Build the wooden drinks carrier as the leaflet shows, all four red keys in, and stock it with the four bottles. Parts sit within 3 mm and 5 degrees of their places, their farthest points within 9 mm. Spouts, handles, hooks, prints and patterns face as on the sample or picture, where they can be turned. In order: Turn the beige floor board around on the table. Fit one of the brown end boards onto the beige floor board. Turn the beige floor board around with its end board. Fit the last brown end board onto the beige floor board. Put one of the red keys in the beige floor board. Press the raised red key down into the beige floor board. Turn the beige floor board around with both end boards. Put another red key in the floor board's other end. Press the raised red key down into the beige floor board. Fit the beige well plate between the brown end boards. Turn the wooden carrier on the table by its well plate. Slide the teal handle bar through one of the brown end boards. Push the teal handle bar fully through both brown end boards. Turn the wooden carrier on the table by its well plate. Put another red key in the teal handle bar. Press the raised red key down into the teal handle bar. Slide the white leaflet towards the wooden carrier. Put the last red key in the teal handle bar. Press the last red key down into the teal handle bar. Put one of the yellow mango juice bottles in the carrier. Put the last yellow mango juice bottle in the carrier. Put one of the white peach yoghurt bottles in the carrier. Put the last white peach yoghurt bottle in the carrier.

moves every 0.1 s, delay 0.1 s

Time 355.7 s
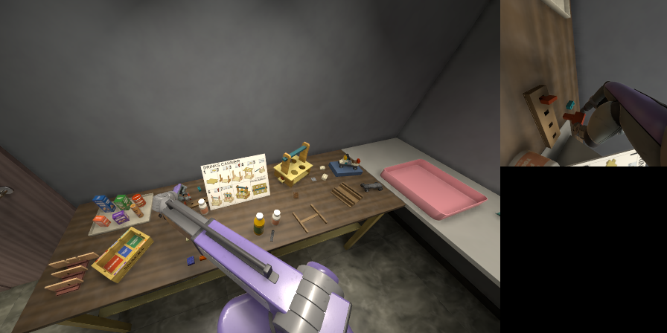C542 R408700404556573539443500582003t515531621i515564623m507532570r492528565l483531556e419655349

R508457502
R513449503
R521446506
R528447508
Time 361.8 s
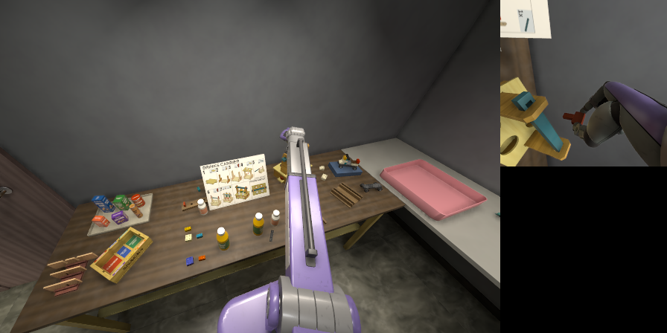C542 R561646466553573544436499577003t516531621i515564622m507532570r492529564l483531556e553610400

B503453500
B503459500
B502472500
hold
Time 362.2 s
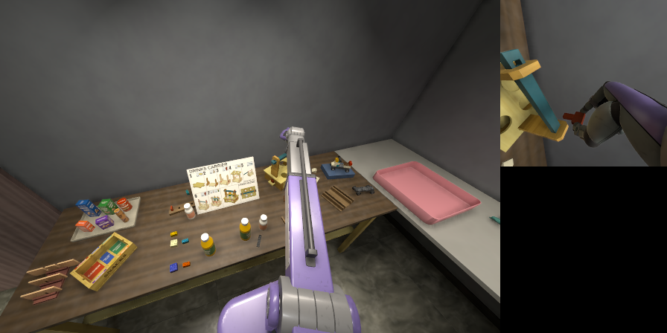C542 R563644465552573544436499577003t516531621i515564622m507532570r492529564l483531556e553607398

hold
hold
hold
hold
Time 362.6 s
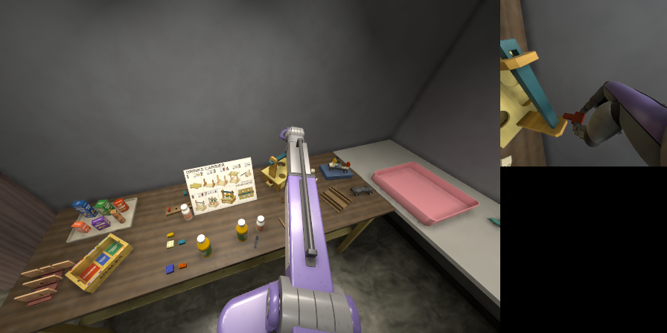C542 R562646465553573544437499577003t516531621i515564622m507532570r492529564l483531556e552609398

hold
hold
R509496508500500501500
R519494518499500501500
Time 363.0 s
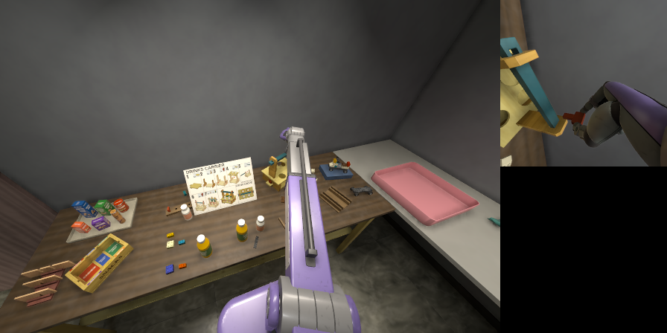C542 R562646465553573544437499577003t516531621i515564622m507532570r492529564l483531556e552610398

R530495529498500502500
R535500534498499503500
R533511532499499503500
R526521525499500502500t504532485i507463484
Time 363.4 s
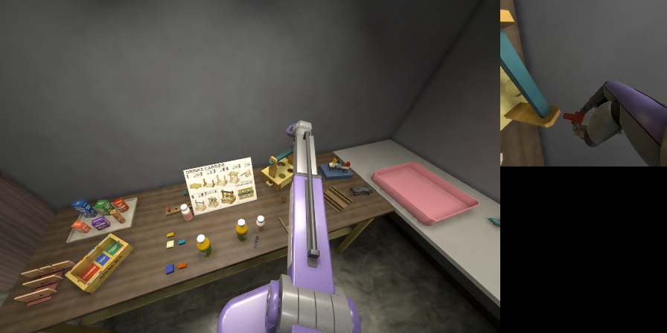C542 R574646476550576542436499577003t516531621i515564622m507532570r492529564l483531556e562608409

R513525512
R502522502
R497514497
hold
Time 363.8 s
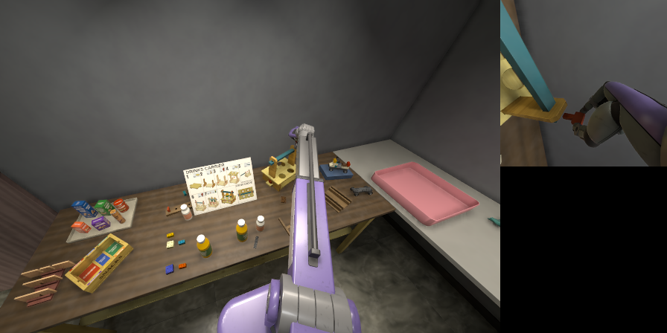C542 R578655481549577541437499577003t516530622i516564622m507532570r492529564l483531556e568615416

hold
hold
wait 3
R500501498503500503500
R500503497505501505500
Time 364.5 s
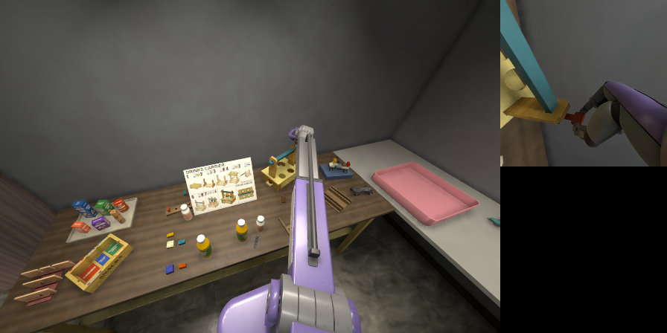C542 R578656481549577541437499577003t516530622i516564622m507532570r492529564l483531556e568616416

R500505496505501504500
R499505496504501501500
R499505497503500499500
R499504497
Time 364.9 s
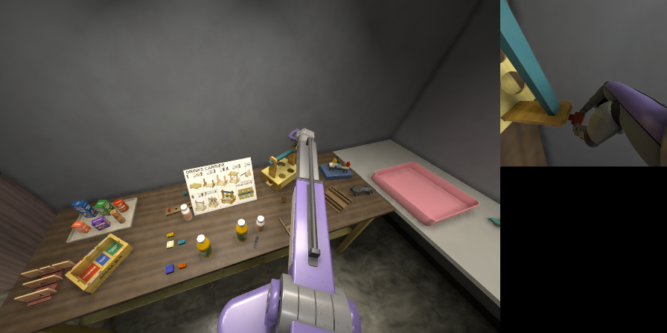C542 R578658480546576545438492578003t516530622i516564622m507532570r492529564l483531556e569620413

R500503497501500498500
R500501497500500497500
R498501499499500494500
R496502501498500492500
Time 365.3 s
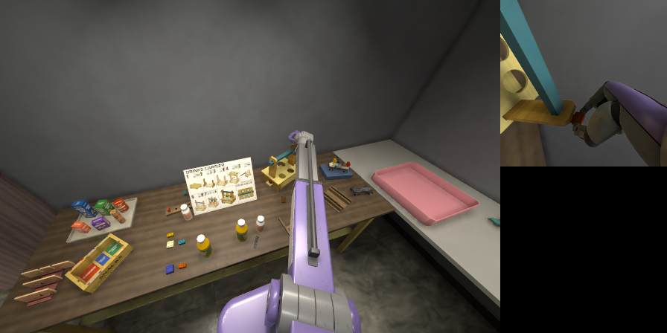C542 R578659479548574547437492577003t516530622i516564622m507532570r492529564l483531556e568622411

R496504500499500492500
R497505499502500493500
R498504498503500495500
hold
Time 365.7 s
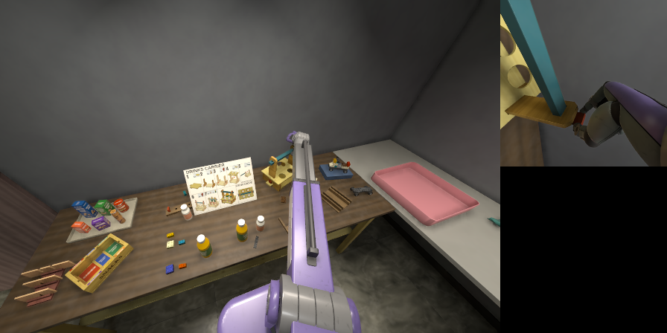C542 R577660480556569546437499577003t515530622i516564622m507532570r492529564l483531556e564623412

hold
hold
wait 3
R501502499499500502500
R502503499498500504500
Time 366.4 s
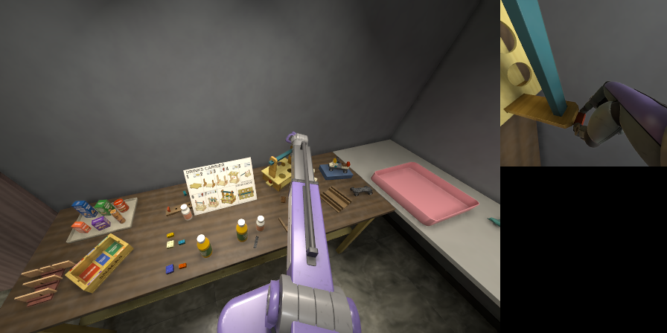C542 R576660480557567547437499577003t514530622i516564622m507532570r492529564l483531556e562624411

R502503499498500504500
hold
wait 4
Rt507532484i507464484
hold
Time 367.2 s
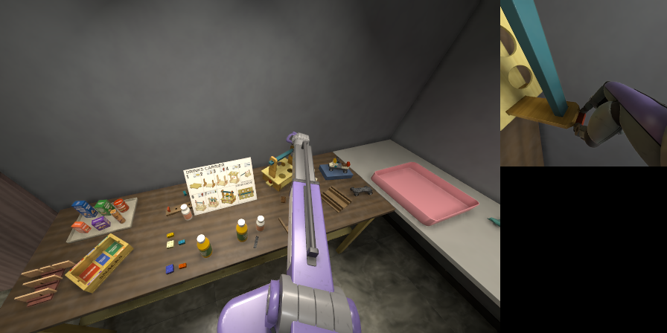C542 R577661480555570546437498577003t514530621i515564622m507532570r492529564l483531556e564624412

hold
R501500499
R501499499t505525490i505472490
Rt501509497i501490498r500500499
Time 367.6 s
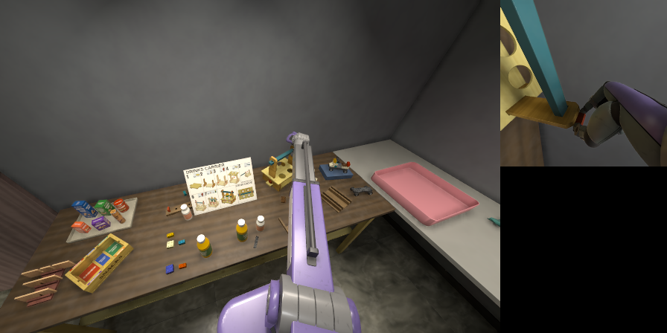C542 R577661480555570546437498577003t515530622i516564622m507532570r492529564l483531556e564624412

Rt499500500i500501500r500500501l501500500
Rt499500500r499500500l499500500
Rt500499500i500501500r500500499l499500500
Rr500500499l500500501
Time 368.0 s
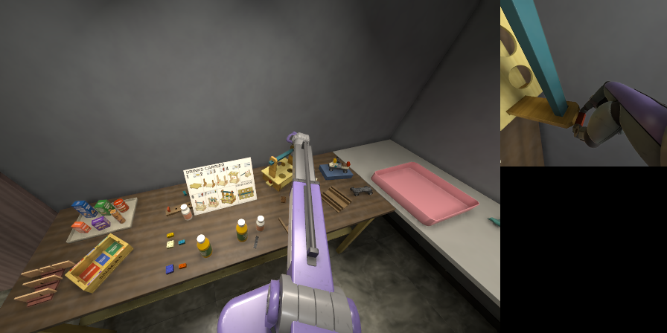C542 R577661479554570546437498577006t514528622i515567623m507532570r492529564l483531556e564623412

Rt500497499i500502500l501500500
Rt500494499i500505500m500500504r500500503l501499504
Rt500495500i500507500m500501507l500499507
Rt501498500i500505500m500500509r499501509l500500506
Rt501497501i500505500m499502509l499501509
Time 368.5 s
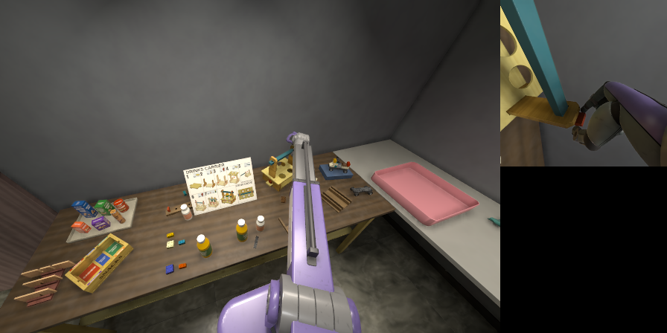C542 R577661479554570546437498578013t514523621i515571623m507532574r492529567l483530559e564623412

R500497499t501494500i500507500m499502506
R500495499t500491500i500510500m500503506r500501503l500501505
Rt500490500i500511500r500501503
Rt500489500i500511499m500501503r500501503l500501502
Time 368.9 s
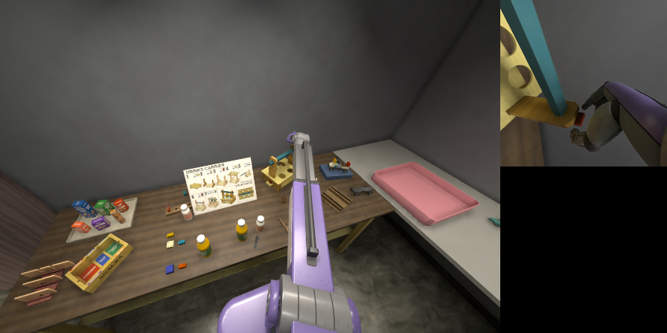C542 R577660479554570546437498577024t515518622i515579623m506535583r492530575l482531567e564623412

R501498499497500503500t500489500i500511498m500501502l500501502
R501499500495500507500i500506499l500501502
R502499500492500511500
R503499500490500514500i500499500l500500502
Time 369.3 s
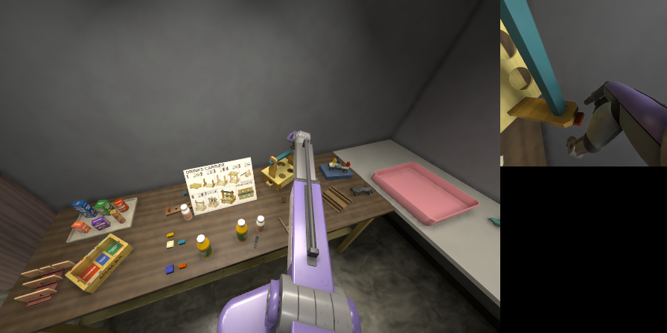C542 R577660479551574544437498578044t515505622i515592622m507536586r492531578l482532569e565621413

R503499500489499515500
R503499500488499516500
R503500500488499516500
R504499500488500516500
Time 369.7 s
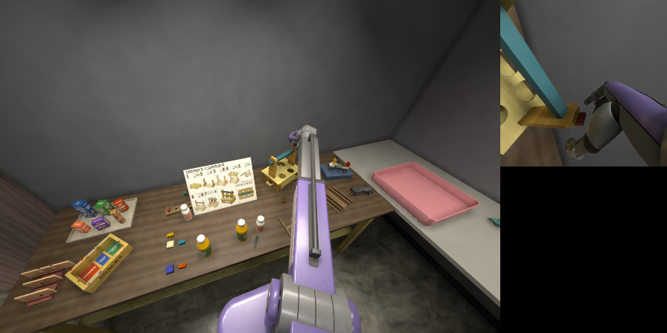C542 R577661479535588532437497577045t515504622i515591622m507536586r492531578l482532571e573617419

R503499500489500516500
R504499500490499515500
R502500500492499512500
R502500500494500508500
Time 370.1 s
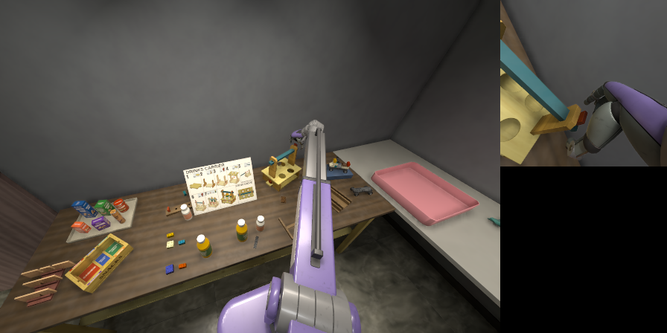C542 R578661479516597519437495578045t515504622i515591622m507536586r492531578l482532571e583614426

R501499499496500504500
hold
hold
hold
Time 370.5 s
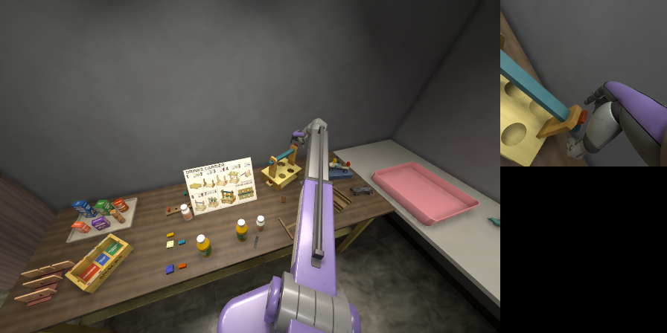C542 R578662479508599512437495578045t515504622i515591622m507536586r492531578l482532571e586614429

hold
hold
hold
hold
hold
hold
R500499499
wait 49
R499507499
R498514499501500501500
R499516499
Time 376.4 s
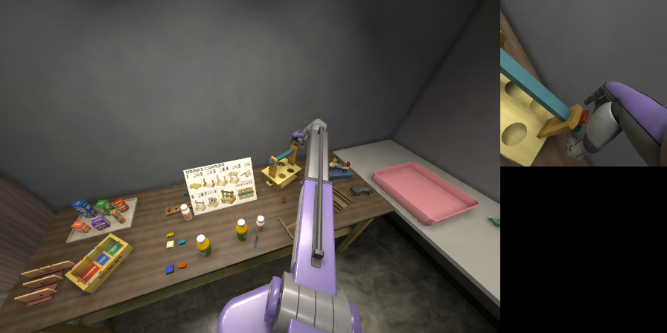C542 R578664479508599513437495578045t515504622i515591622m507536586r492531578l482532571e586615429

R500513499
R501512499
R501512499m499500502
R501509499
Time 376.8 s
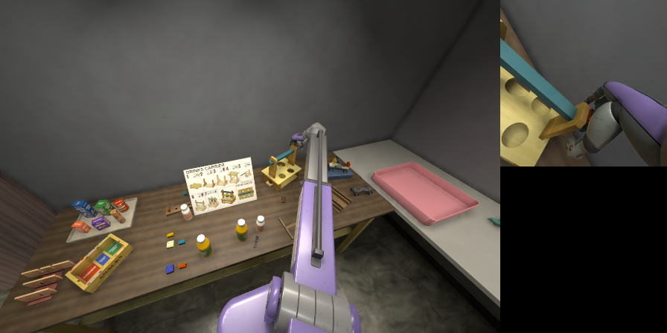C542 R577668479507599514437494578045t515504622i515591622m507536585r492531578l482532571e586620429

hold
Rm500500503
hold
hold
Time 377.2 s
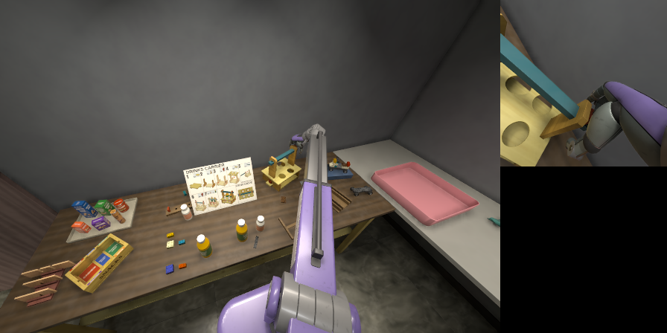C542 R578669479507599514437494578045t515504622i515591622m506536586r492531578l482532571e587621429

Rm500501503
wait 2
Rm500501503
R500502499
R500504499
R500505500m500501504
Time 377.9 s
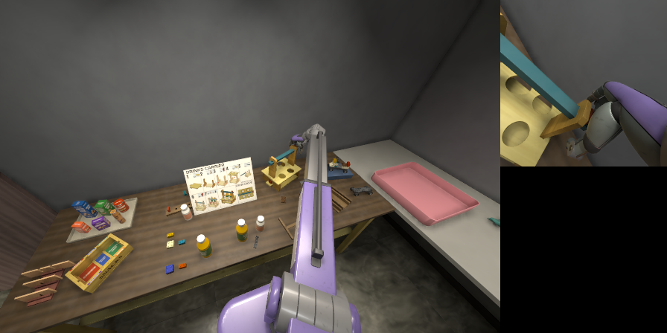C542 R578670479507599514437494578045t515504622i515591622m506536586r492531578l482532571e587621429

hold
hold
R501504499
hold
Rm499502505
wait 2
Rm500502506
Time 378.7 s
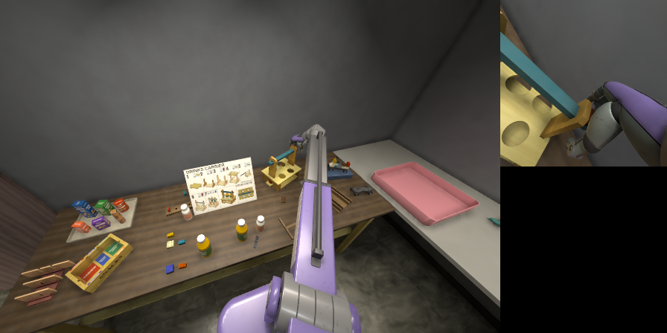C542 R578670480507599514437494578045t515504622i515591622m506536586r492531578l482532571e587622430

hold
R500499499
R500492499
R500482500
R500473500m500501500
R500472499m500499496
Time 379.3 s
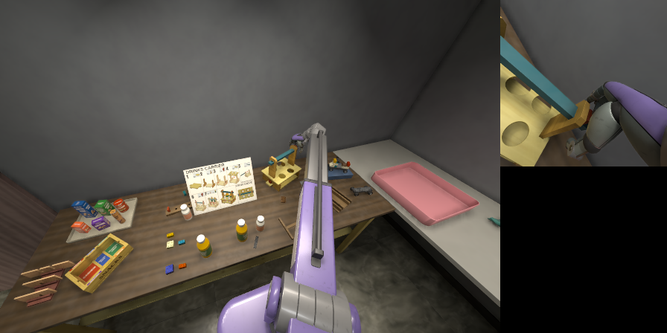C542 R578667479507599513437494578046t515504622i515591622m506538591r492531578l482532571e587619429

R500476499
R500484499
hold
Rm500499499
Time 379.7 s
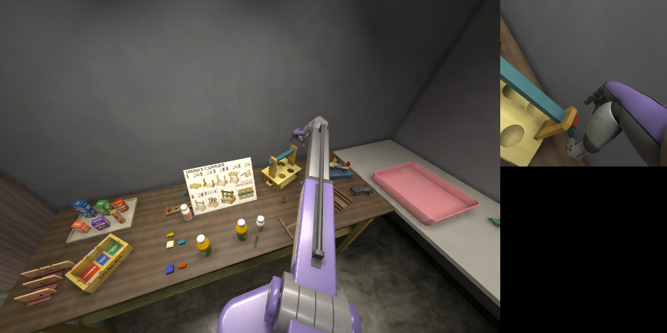C542 R578658479507599513437494578045t515504622i515591622m506537588r492531578l482532571e587611429

hold
hold
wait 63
R500495499500505500500i500488501
R500492499500510501500t500504500i500485501
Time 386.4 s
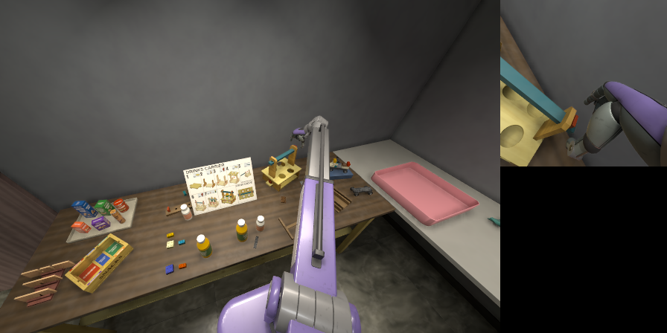C542 R578658479507599513437494578045t515504622i515591622m506536587r492531578l482532571e587611429

R499488499499515502500t500507500
R499487499499518502500t500510500i500492500
R499488499500520502500t500509500
R499491499500521502500t500507500
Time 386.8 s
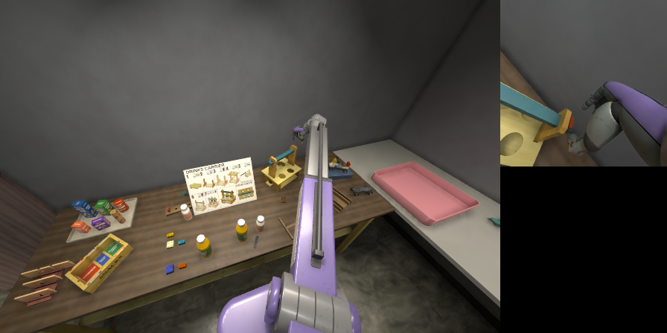C542 R578654479508599510455494589029t515512622i516576623m506536587r492531578l482532571e583608427

R499494499500521502500t500507500
R499495499499521502500t500499500i500497500l501500500
R499497499499521502500t501510498i501484498m500499497r500499497l501500498
R499498499500520501500t500499500i499500500m500501500r499500500l501500500
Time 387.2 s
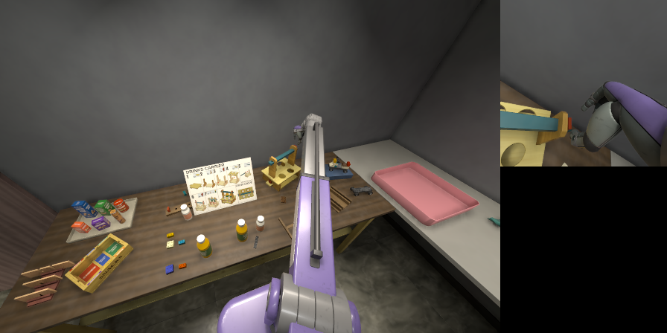C542 R577652479507599507483494598022t515517622i516573623m506536587r492531578l482532570e577606425

R499500499500520501500t500501500m500501501
R499501499500521502500t499499501i499506501r500501501
R500502500499522502500t501514497i502488498m500499498r500500497l501500499
R499502500499521502500t500501500i500501500m500499500r500500499l500501501
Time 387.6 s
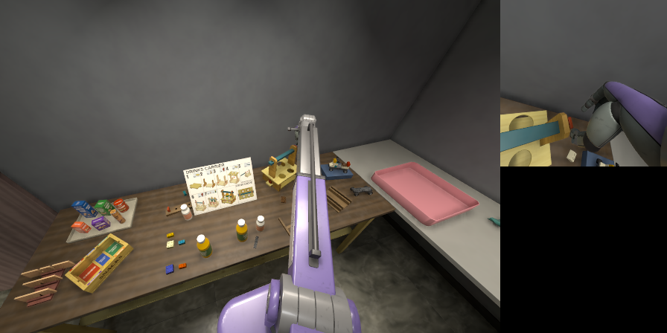C542 R577652479506600505511494599019t515520622i515572623m506537587r491531578l482532570e570606424

R499503499499521502500t500499500
R500504499500521502500t499494502i499509501m500500501r500500501
R499504499500521502500
R499504499499521502500
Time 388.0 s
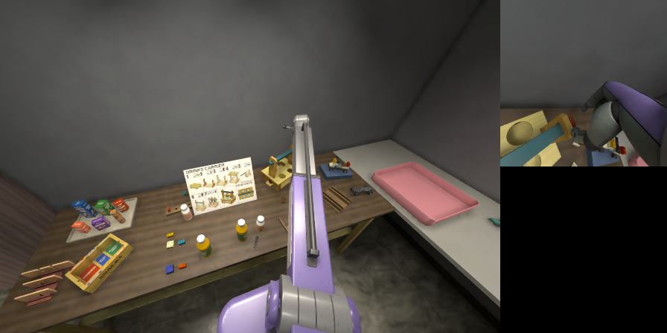C542 R577654479504600503539496592018t515521622i515573623m506536587r491531578l481532570e564607426

R500503499499520502500
R500503499499520502500
R500502499500520501500
R500501499500520501500
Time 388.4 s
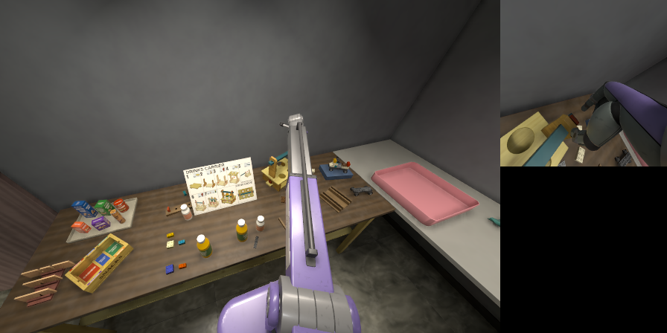C542 R577656479501600501563498578019t515521622i515574623m506536587r491531579l481533571e558608429

R500500499499516501500
R499500500499512501500
hold
R500499499
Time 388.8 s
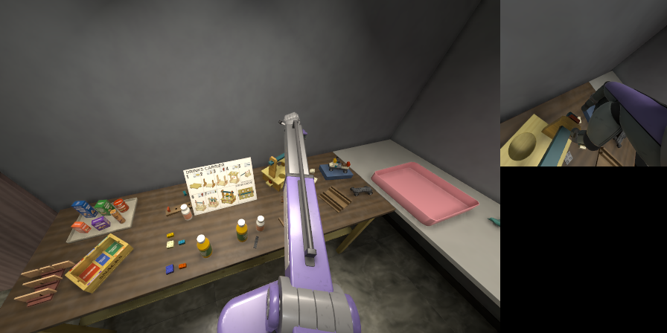C542 R576656479500600500577500563019t515521622i515574623m506536587r491531579l481533571e554608433

hold
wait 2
R500504499
R500509499
R500512499
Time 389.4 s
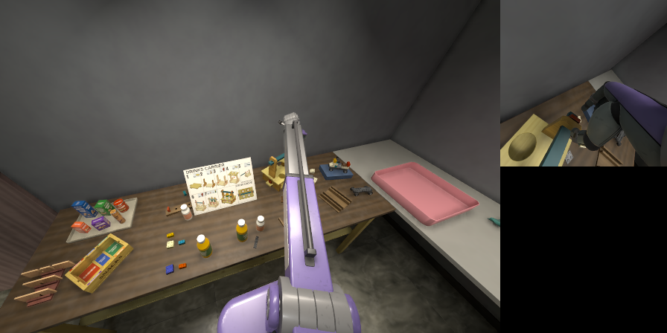C542 R576658479500600500578500563019t515521622i515574623m506536587r491531579l481533571e554609434

R500512499
R500511499
R500510498
R500506498
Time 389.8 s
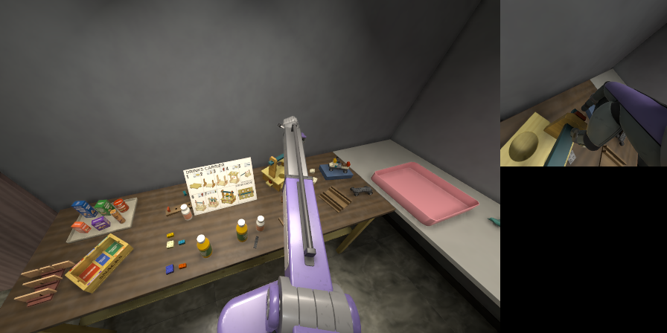C542 R576663479500600500578500563019t515521622i515574623m506536587r491531579l481533571e554613434

hold
hold
Rt500504500i500499500
Rt500507500i500496500
hold
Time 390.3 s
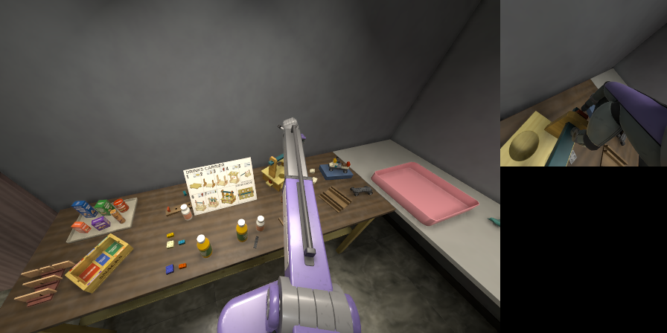C542 R576664479500600500578500563017t515523622i515573623m506536587r491531579l481533571e554615434

Ri500496500
Rt500501499i500499500
Rt501507498i501493499m500500499r500499498l501500499
Rt500501500i500499500m500501500r500500499l501500500
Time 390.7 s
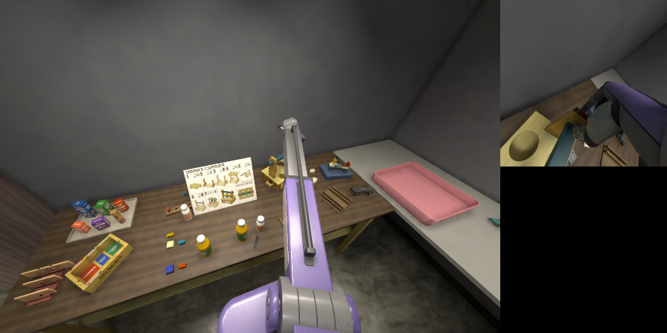C542 R576664479500600500578500563010t515528622i515569623m506536587r491531579l481533571e554615434

Rt500502501i500497500
Rt500501500i500499500m500500501
Rt501512496i501488498m500498497r500499497l501499498
R501499500t502519492i503481495m500498496r500499496l501499496
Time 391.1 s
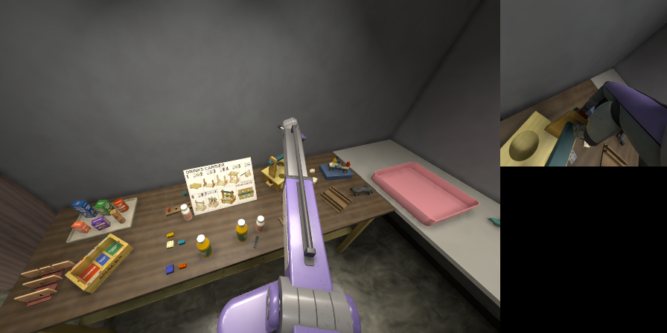C542 R576664479500600500578500563006t515530622i516567623m506536587r491532578l482532570e554615434

R504499502t500499501i500499500m500500501r500500501l500500501
R506499503t499497501r500501502
R505499503i499500500l500501502
Rm500501501l500501501
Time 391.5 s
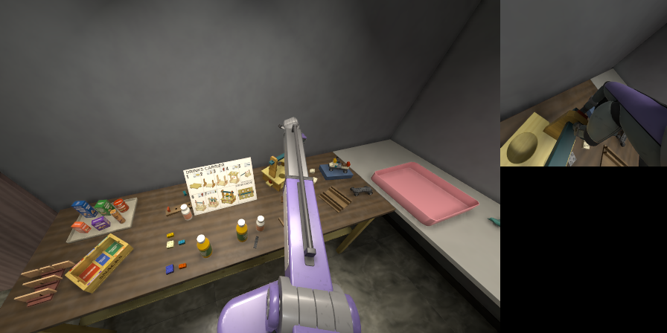C542 R578664480500600500578500563005t515530622i516565623m506536587r491531578l482532570e555615435

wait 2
Rt500496500i500503500
Rt500492500i500507500
Rt500491500i500509500
Rt500495500
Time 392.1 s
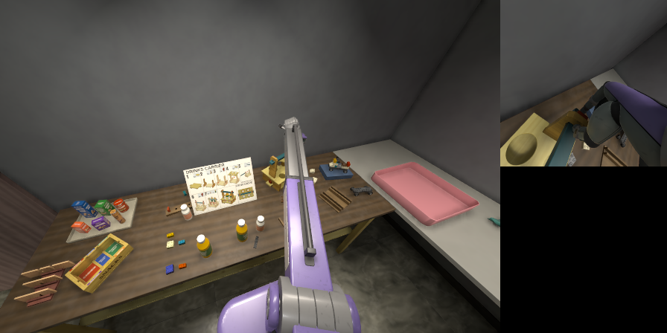C542 R578664481500600500578500563011t515526622i515567623m506537587r491532579l482533570e556615435

hold
hold
R500493498
R500483498
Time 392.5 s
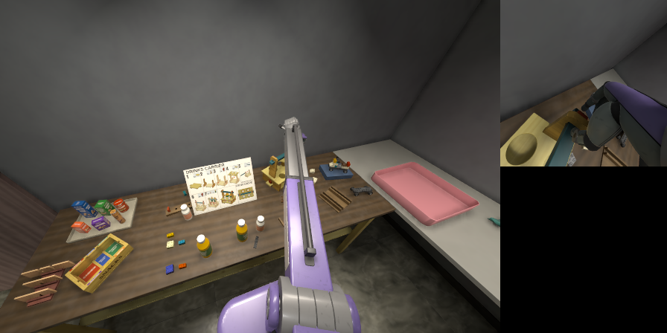C542 R578664481500600500578500563019t515521622i515574623m506537587r491532579l482533570e556615435

R500475499
R500474499
R500480499
hold
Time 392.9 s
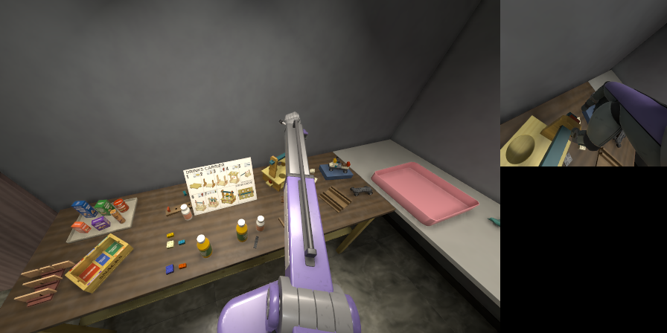C542 R578655481500600500578500563019t515521622i515574623m506537587r491532579l482533570e556608435

hold
hold
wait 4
R488496495500497500500t500505500i499500500
R475493490499494499500t500506500i499498500
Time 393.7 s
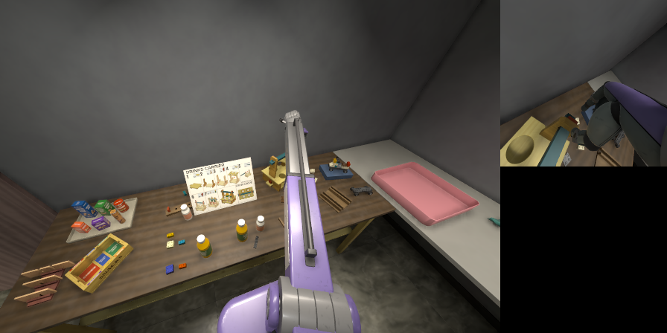C542 R578654481500600500578500563019t515521622i515574623m506537587r491532579l482533570e556606435

R459490484498490498500i500498500
R452489482497487497500i500497500
R445489480496485497500i500497500
R444489480496485497500
